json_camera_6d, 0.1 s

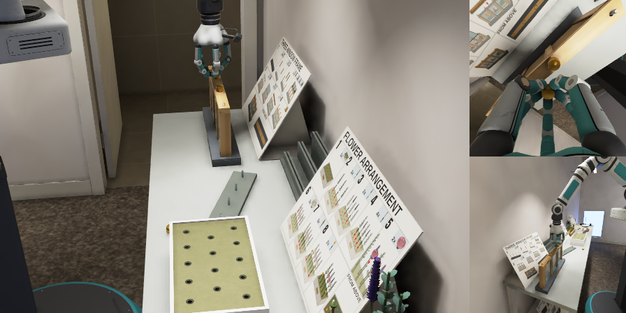R -69 -262 1730, 2 89 45, -100 2 0, 19, tips 0 -17 146, 17 -5 146, 11 15 146, -10 15 146, -16 -5 146. Base. Camera 784, -2 -89 -45
{"arm": {"position": [-0.069, -0.262, 1.730], "rotation": [0.009, 0.447, -0.895, -1.000, 0.018, -0.001], "gripper": 0.019, "thumb": [0.000, -0.017, 0.146], "index": [0.017, -0.005, 0.146], "middle": [0.011, 0.015, 0.146], "ring": [-0.010, 0.015, 0.146], "little": [-0.016, -0.005, 0.146]}, "base": [0.000, 0.000, 0.000]}

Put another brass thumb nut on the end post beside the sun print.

{"arm": {"position": [-0.071, -0.287, 1.777], "rotation": [0.165, 0.444, -0.880, -0.986, 0.087, -0.141], "gripper": 0.005, "thumb": [0.000, -0.005, 0.140], "index": [0.004, -0.001, 0.139], "middle": [0.002, 0.001, 0.137], "ring": [-0.002, 0.002, 0.138], "little": [-0.003, 0.000, 0.138]}, "base": [0.000, 0.000, 0.000]}
